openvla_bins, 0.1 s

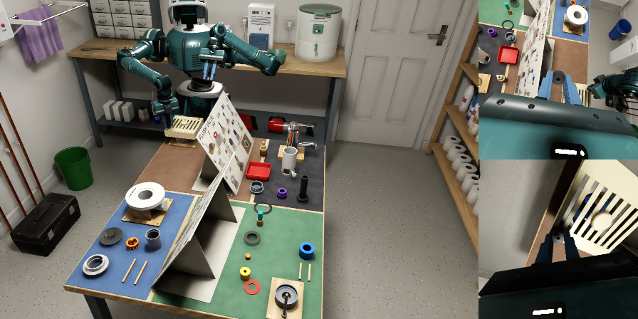R -340 -170 1677, -1 81 58, 89 -26 38, 21. L -133 -354 1521, -19 98 -8, -96 -17 23, 21. Base. Camera 957, 0 -81 -58

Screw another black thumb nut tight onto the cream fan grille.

128 129 129 128 128 128 1 128 128 128 128 128 128 2 128 128 128
